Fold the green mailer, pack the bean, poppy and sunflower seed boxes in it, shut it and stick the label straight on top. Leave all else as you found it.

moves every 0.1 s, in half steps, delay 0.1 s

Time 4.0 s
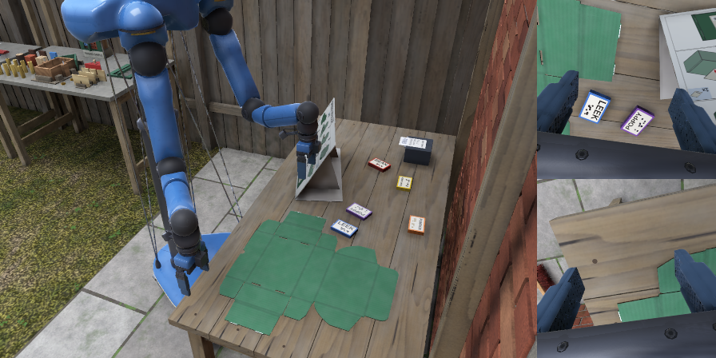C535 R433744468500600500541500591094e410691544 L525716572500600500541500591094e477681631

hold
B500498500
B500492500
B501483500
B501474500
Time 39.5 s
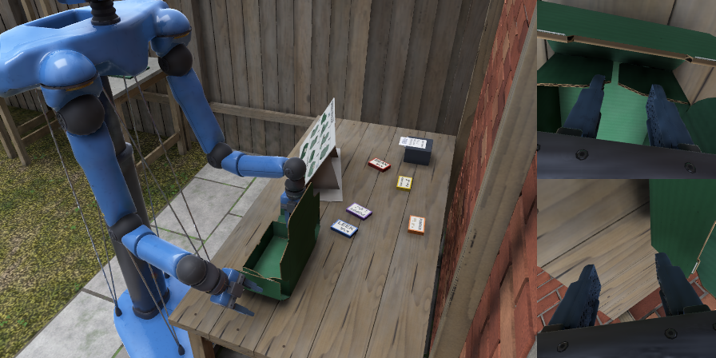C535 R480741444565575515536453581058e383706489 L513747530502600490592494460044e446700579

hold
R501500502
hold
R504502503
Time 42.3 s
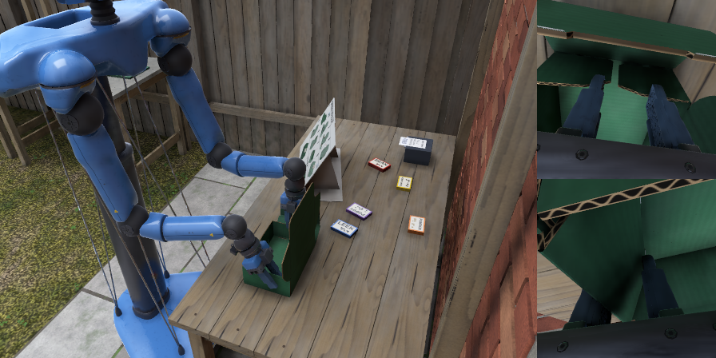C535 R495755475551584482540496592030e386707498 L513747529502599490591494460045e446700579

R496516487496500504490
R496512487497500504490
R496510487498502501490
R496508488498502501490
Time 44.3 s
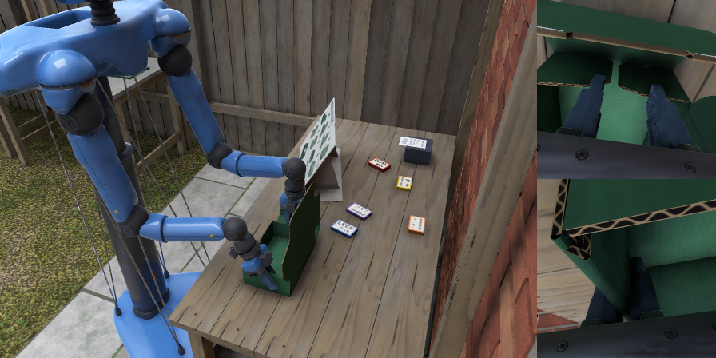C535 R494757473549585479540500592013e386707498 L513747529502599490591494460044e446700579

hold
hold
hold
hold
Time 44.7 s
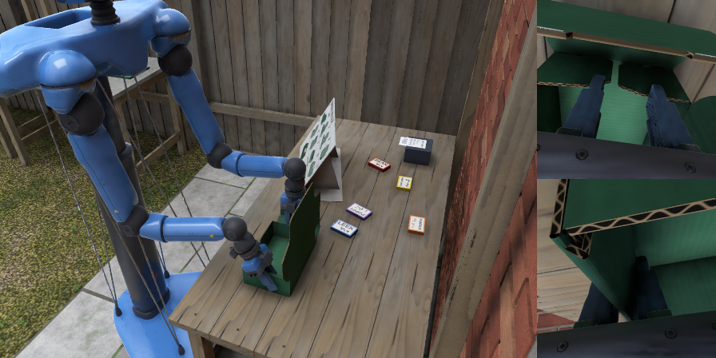C535 R494757473549584479540500592024e386707498 L513747529502599490591494460045e446700579

hold
R501502497
R499504494496500502500
R497506490493500504500
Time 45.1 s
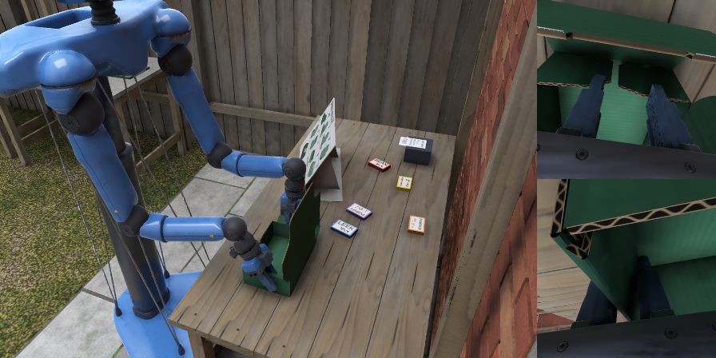C535 R494757473549584479540500592024e386707498 L513747529502599490591494460045e446700579

R498510492491500504500
R499516494491500504500
R498520496491500504500
R498522496492500506500
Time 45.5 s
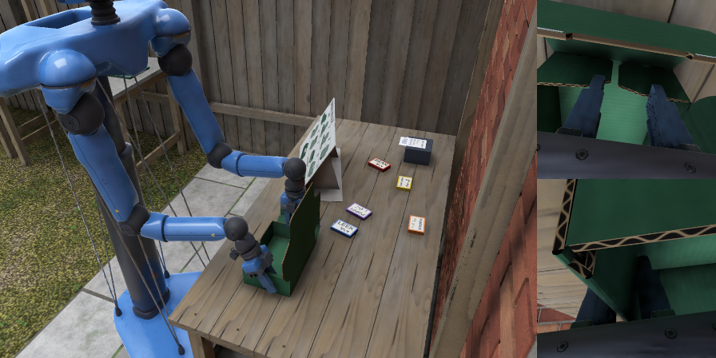C535 R494759472547584474540506592025e387707498 L513747529502599490591494460045e446700579

R498522496492502506500
R499526498489502505500
R502530499491500504500
R502532499492500502500
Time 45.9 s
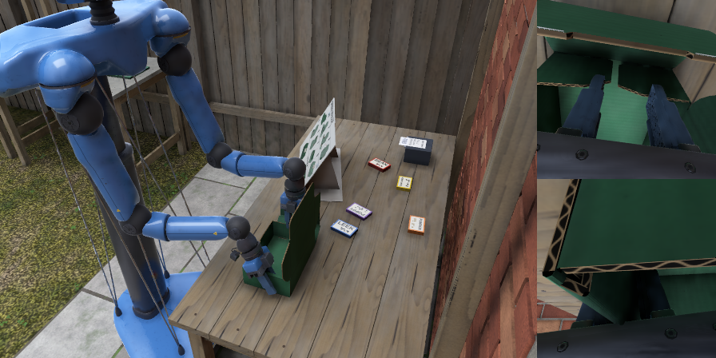C535 R493760471544584469539513591024e388706498 L513747529502599490591494460045e446700578

R502536499492502502500
R502538499492504502500
R502538499
R502538499
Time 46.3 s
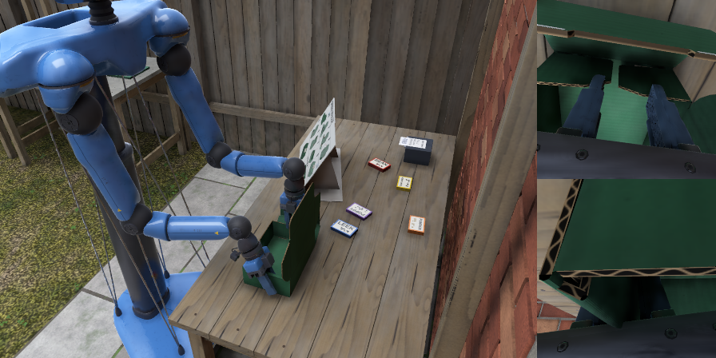C535 R493760471543585469538515591024e389706498 L513747529502599490591494460044e446700578

hold
R502536499492504497500
hold
R504528498496504496500
R504520498499506494500
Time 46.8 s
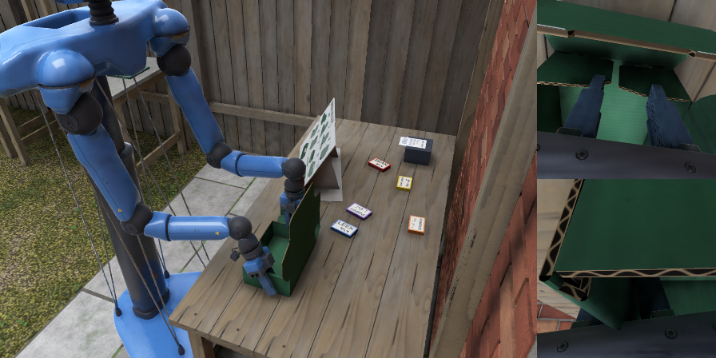C535 R493761471542585469537515592024e390706498 L513747529502599490591494460044e446700578

R504508498502506490500
R504498498508504489500
R503492496508502489500
R501488493504502491500
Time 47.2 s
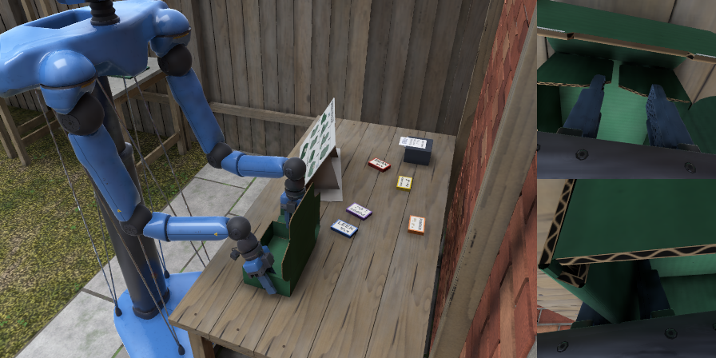C535 R493760472544586474539508592024e388706498 L513747529501599490591495460044e446700579

R502494495
R501506497496500500500
R502514499492500502500
R502518499491500504500
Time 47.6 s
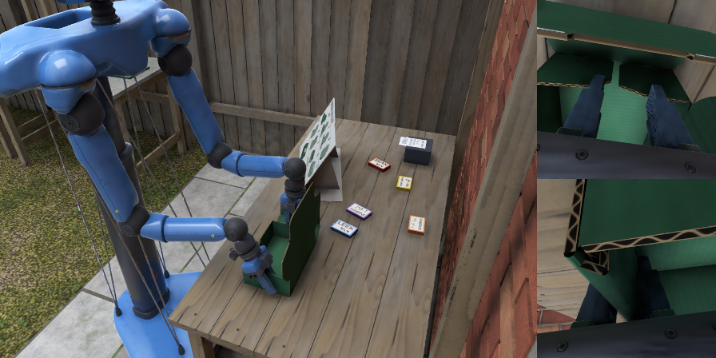C535 R493759471547585474540506591024e387707498 L513747530501599490591495460044e446700579

R502522499491500504500
R502524499491500504500
R500530500491502504500
R499534498
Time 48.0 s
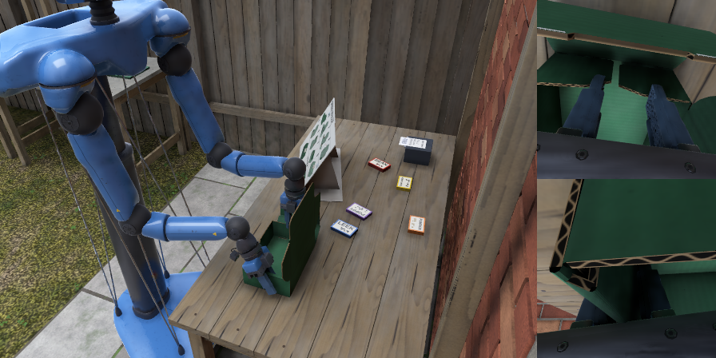C535 R493759471545584470539512591025e388706498 L513747529502599490591494460044e446700578

R499538498492502502500
R501536497
R501536497493502499500
R501536497493504499500
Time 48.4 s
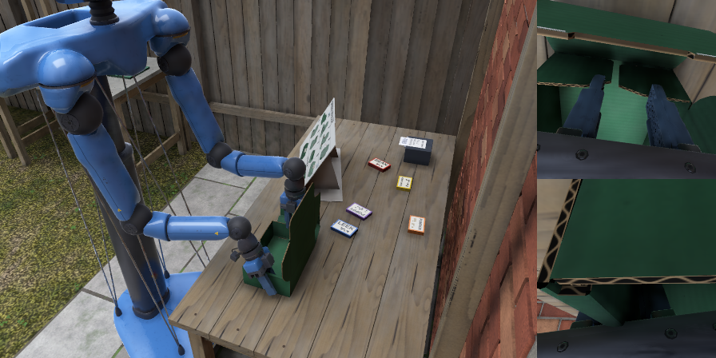C535 R493761471543585469538515591024e389706498 L513747529502599490591494460044e446700578

hold
R501534497
R501534497492504497497 L496520502503500505503
R503528501496504496500 L496500504
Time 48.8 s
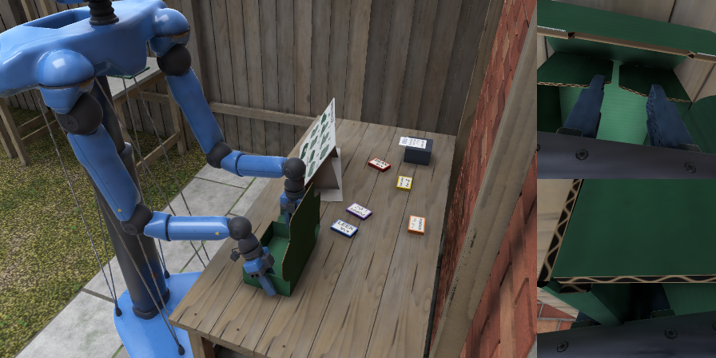C535 R493761471542585469538515591024e390706498 L513747529502599490591494460044e446700578

R504520504500504496500 L496472504503496505507
R504514504501506493500 L503442505495480503500
R504508503501506493497 L504426509486460498504
R504508503501504493500 L503434514483448497500
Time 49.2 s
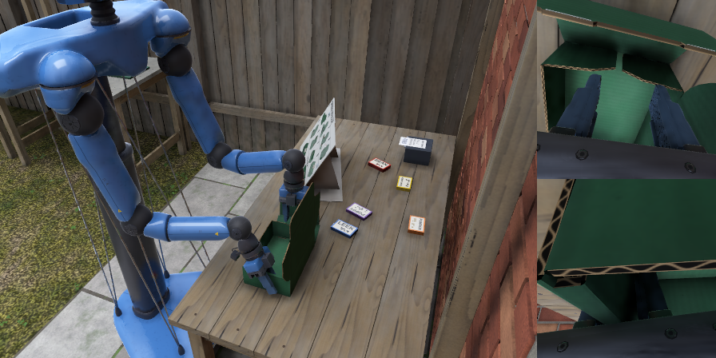C535 R493760472543585471538511592019e389706498 L512738531502599487595494470055e446700579

R504508503497502495497 L502448517482442500500
L506462521479442502500
L512476525476444505500
L518488531473446509500
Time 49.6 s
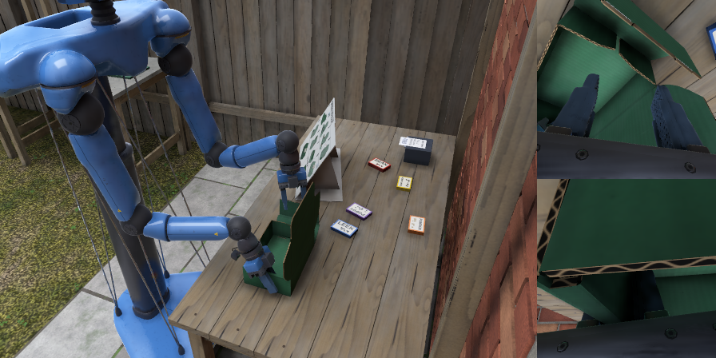C535 R494760472545585472539510592017e388706498 L513727535510596475599493514055e443702584

R500510500496502497497 L523498538472448512503
L526506543471448514500
L526506543470448515500
L526508543469448513500
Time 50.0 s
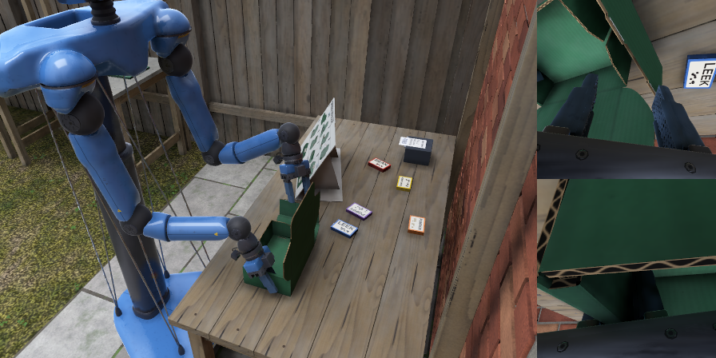C535 R494760472545585472539510592017e388706498 L518727544515590459585510552058e440704590

L528506544470450512500
L528508544471450514500
L530510543470448515500
L533530535472454512500
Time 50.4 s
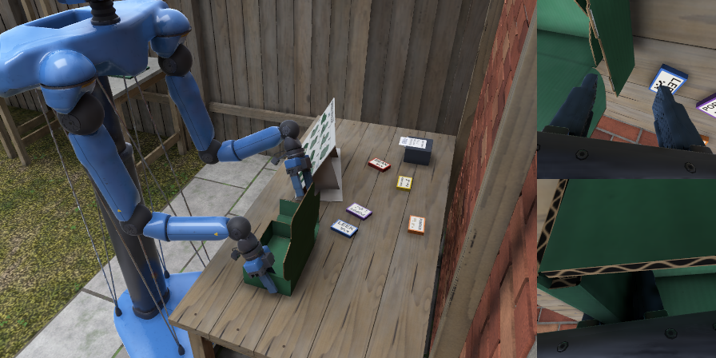C535 R494760472545585472539509591017e388706498 L524728554524581447556533576058e435706595

L536554522479464508500
L529560508487478506500
L517548498
L509528496500498500500
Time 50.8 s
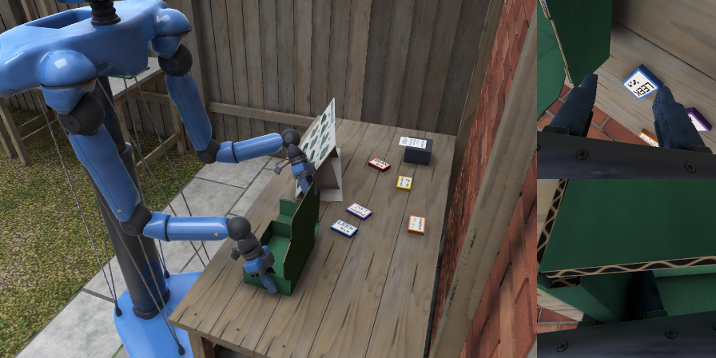C535 R494760472545585472539509591017e388706498 L530738558532575442535547581058e433706597

L503512496
hold
hold
L495500485
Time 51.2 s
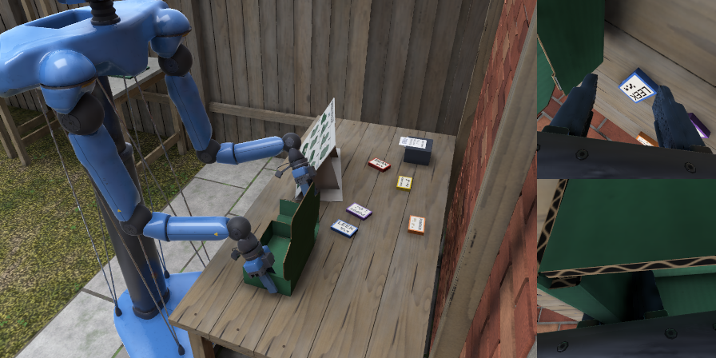C535 R494760472545585472539509591017e388706498 L531741557532575442535547581058e433706597

L488500468
L483500457
L480500452
L478504446
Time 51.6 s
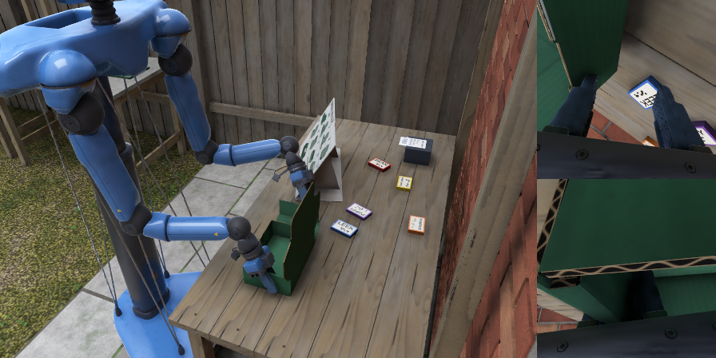C535 R494760472545585472539509591017e388706498 L528740550532575442535547581058e431707596

L476510443
L476516443
L478520446
L478516451
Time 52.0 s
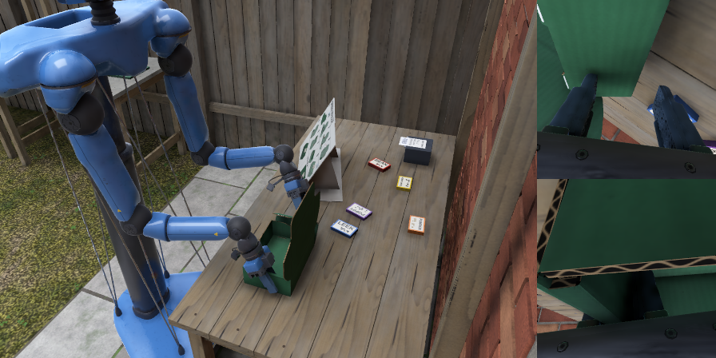C535 R494760472545585472539509591017e388706498 L522743538533575442535547581058e428707595

L480510454
L481504458
L485500461502500499500
L488506468507500496500
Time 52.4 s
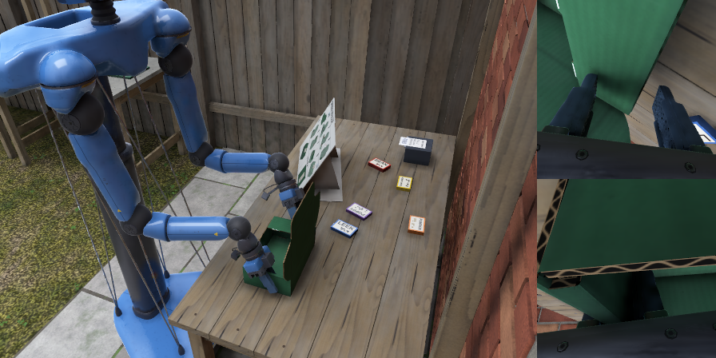C535 R494760472545585472539509591017e388706498 L518744528533575443535547581058e426707594

L493514477514502493500
L496518487522502491500
L499520494526500489500
L500522496526500489500
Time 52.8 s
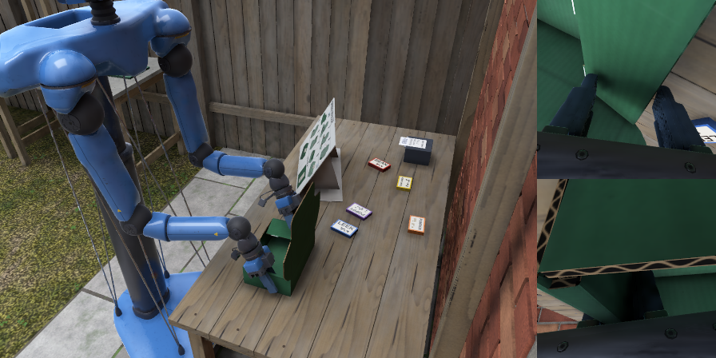C535 R494760472545585472539509591017e388706498 L516747523537580452538534586058e426707592

L501526497526500489493
L501528502524500490500
L503528505521500492481
L506524508517500494500
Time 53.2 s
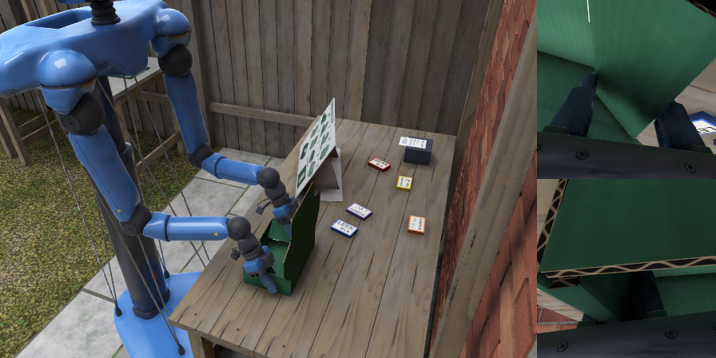C535 R494760472545585472539509591017e388706498 L516752523544584468540514591058e426707590

L508522512514500493473
L504520509511500495500
L504520507510500497490
L504520509509500500490
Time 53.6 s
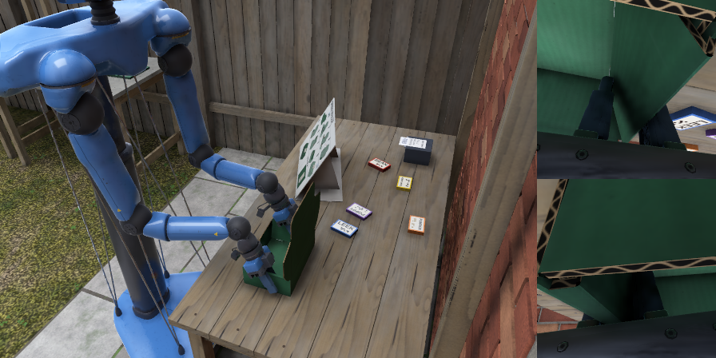C535 R494760472545585472539509591017e388706498 L518755526549584477540502592026e427707590

L504516509503500501490
L504514507501500502490
L503512505503500501491
L502510504503500501492
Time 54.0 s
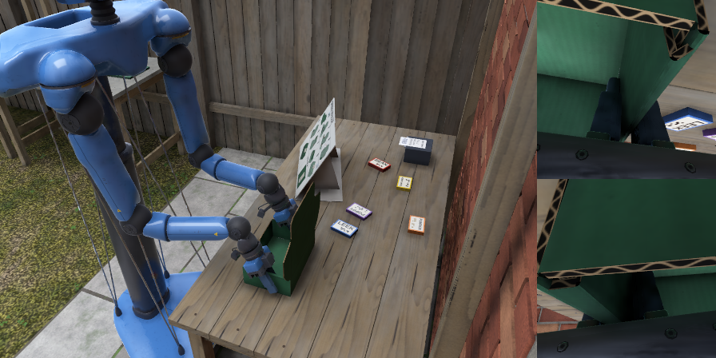C535 R494760472545585472539509591017e388706498 L518756528549584478540501592015e427707590

L502510504503500501493
L502510504503500501493
L502510504503500501493
hold
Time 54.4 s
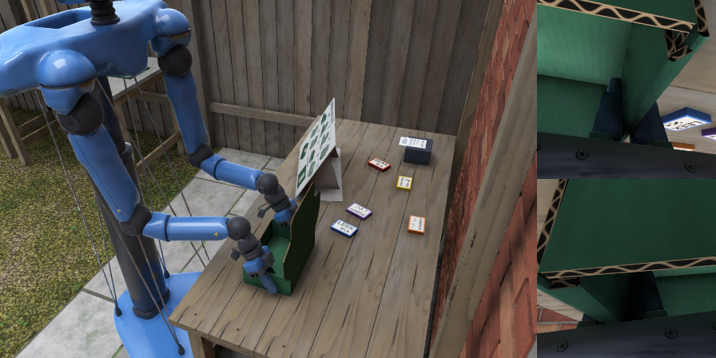C535 R494760472545585472540509591017e388706498 L518756528549584479539500592013e427707590

L501510502501502502500
hold
hold
hold
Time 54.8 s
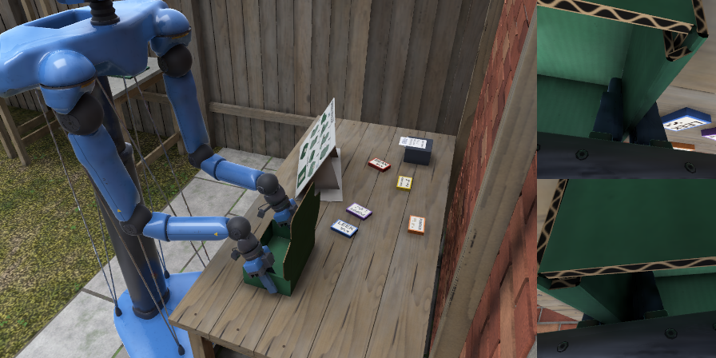C535 R494760472545585472540509591017e388706498 L518756528549584478539501592013e427707590

hold
L502502499500500500500
hold
hold
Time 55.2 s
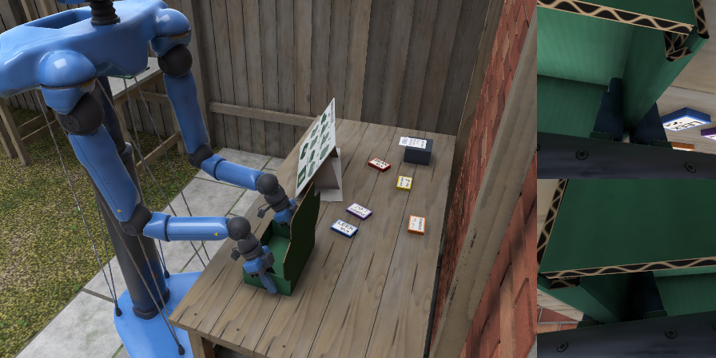C535 R494760472545585472540509591017e388706498 L518756528549584479539500592012e427707590

hold
L502502499500500500511
hold
hold
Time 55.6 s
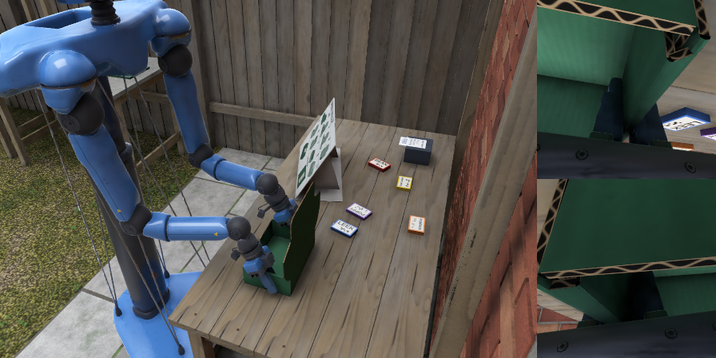C535 R494760472545585472539509591017e388706498 L518756528549584479539500592012e427707590

hold
L503502501
L504506509504502500500
L506510517508502498500
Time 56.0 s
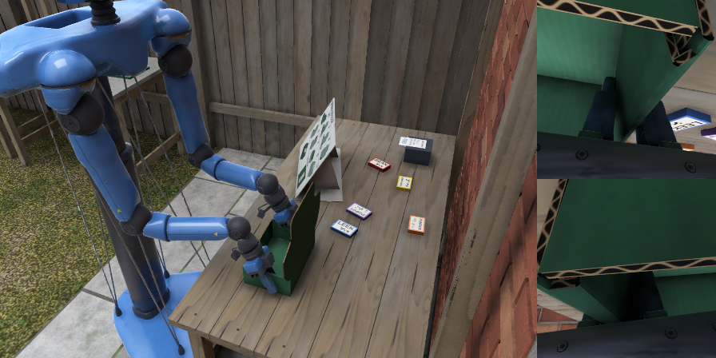C535 R494760472545585472540509591017e388706498 L518757528549584479539500592024e427707590

L505514515510500497500
L505520511510500497500
L504524507510500497500
L504524507510500497500
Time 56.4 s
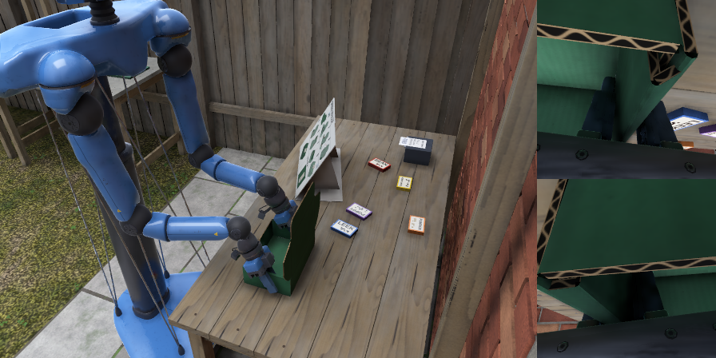C535 R494760472545585472540509591017e388706498 L519759529551584483540494591025e427707589

L504524507510500497500
L503526505512498496500
L503530505509498496500
L503534505507500496500
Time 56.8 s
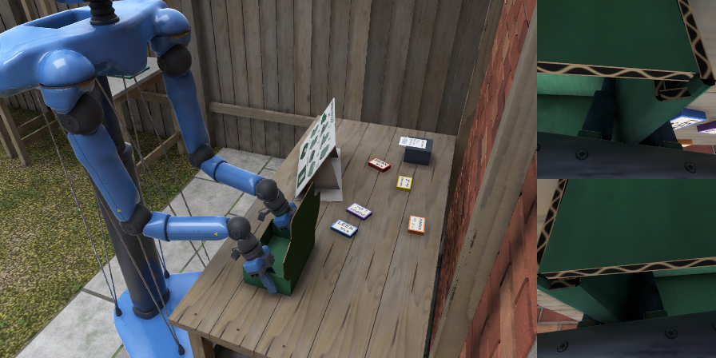C535 R494760472545585472540509591017e389706498 L519760530552585488540488591024e428706588

L503536505507498496500
L503538505508496494500
hold
hold
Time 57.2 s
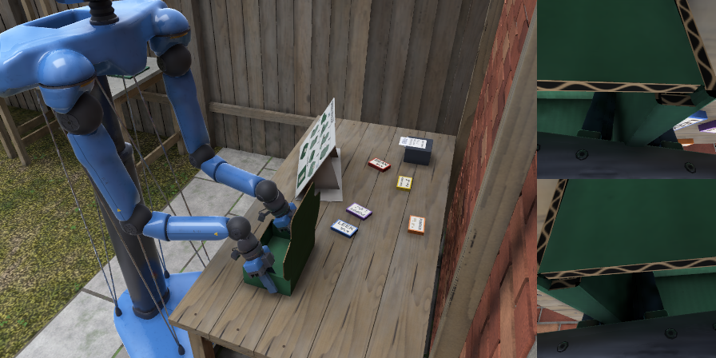C535 R494760473545585472540509591017e389706498 L519760530552585489541486590024e428706588

hold
R502504499497500499492 L503516505
R502498499497500499507 L503500505
R501496497 L504496504
L504498504503496492500
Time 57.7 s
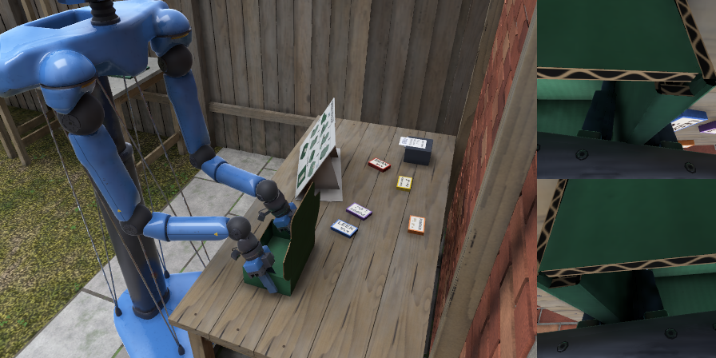C535 R494760473545585472539509591017e388707498 L519760530551585490541485590024e428707588

hold
R499498503499500498508 L498500501499498498508
R498484505507500496500 L498492496488500504500
R496466509516500496503 L494478492478500509511
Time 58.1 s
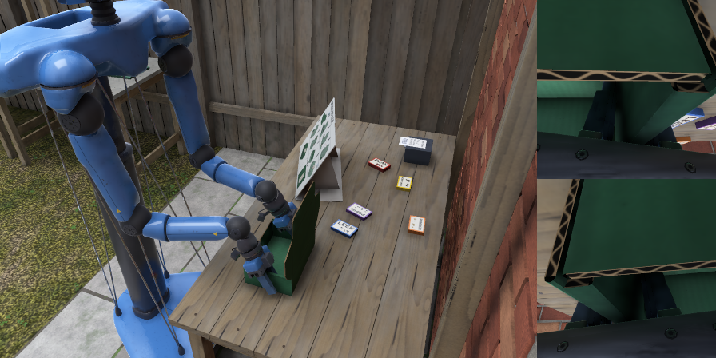C535 R494760472545584472540509591032e388706498 L519760530553584492540484590023e428706588

R483448511516502501500 L479452497481498512500
R470434515510500506504 L465430506489498514504
R462428519506500508500 L460422513497500513500
R463430516505500511500 L461424515504500512500
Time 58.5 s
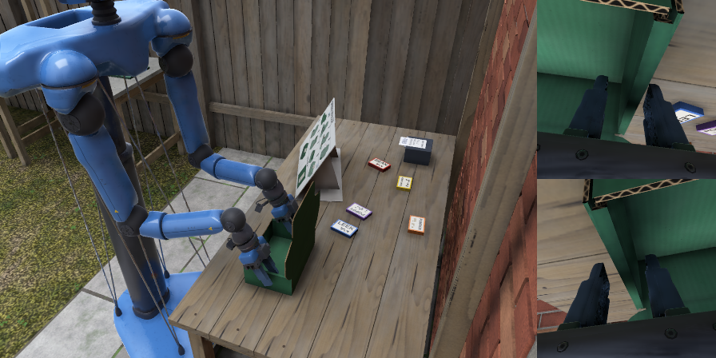C535 R490749475545587480540500592039e385707498 L515750530545587481540499592038e426707591

R472446512504500509500 L469440513505500511500
R484464508504500507500 L482460509504500507500
R493484504 L491480504
R498494501 L496494502501500502500
